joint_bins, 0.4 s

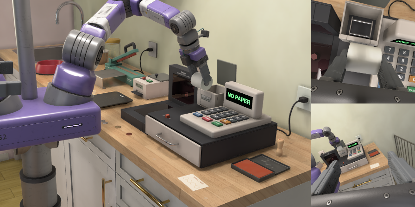R joints 14 26 -4 105 62 88 56, 429 -106 380, -1 100 -7, 98 0 -18, 94. L joints -33 -54 -69 127 85 -77 90, 102 588 223, -5 42 -90, 99 12 0, 58. Torso joints 372. Camera 1289 -206 606, -84 43 -33, 45 89 2

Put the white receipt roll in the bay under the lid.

128 128 128 128 128 128 128 255 116 122 110 75 127 139 80 145 128
